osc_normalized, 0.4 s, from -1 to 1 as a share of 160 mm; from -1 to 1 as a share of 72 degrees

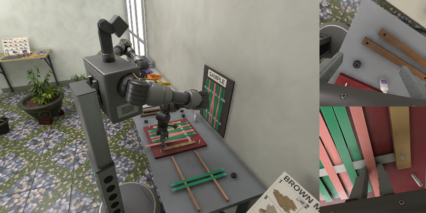R 288 -124 39, -5 2 -100, -29 -96 0, 18. L 386 295 177, 0 0 -100, 100 0 0, 110. Base. Camera -263 -936 908, 48 72 -51, 82 -57 -3

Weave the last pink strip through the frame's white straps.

[0.268, -0.056, -0.013, -0.004, -0.005, 0.000, 0.68, 0.000, 0.000, 0.000, 0.000, 0.000, 0.000, -1.00, 0.000, 0.000, 0.000]
